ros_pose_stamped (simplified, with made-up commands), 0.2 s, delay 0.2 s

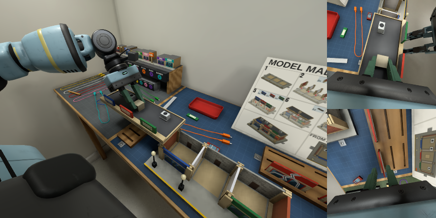R 515 -280 83, 0 0 -100, 99 -11 0, 26. L 455 319 126, -6 -57 -82, -99 11 0, 30. Base. Camera 206 47 389, 65 43 -63, 55 -84 0
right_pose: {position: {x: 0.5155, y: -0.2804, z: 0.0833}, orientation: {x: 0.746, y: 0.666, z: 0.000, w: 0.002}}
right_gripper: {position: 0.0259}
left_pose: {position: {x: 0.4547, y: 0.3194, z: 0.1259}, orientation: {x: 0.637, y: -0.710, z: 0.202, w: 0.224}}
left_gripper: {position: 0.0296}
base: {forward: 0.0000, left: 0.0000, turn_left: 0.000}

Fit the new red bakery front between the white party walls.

right_pose: {position: {x: 0.5161, y: -0.2815, z: 0.0809}, orientation: {x: 0.746, y: 0.666, z: -0.001, w: 0.002}}
left_pose: {position: {x: 0.4548, y: 0.3197, z: 0.1266}, orientation: {x: 0.637, y: -0.709, z: 0.202, w: 0.224}}
left_gripper: {position: 0.0000}
base: {forward: 0.0000, left: 0.0001, turn_left: 0.000}
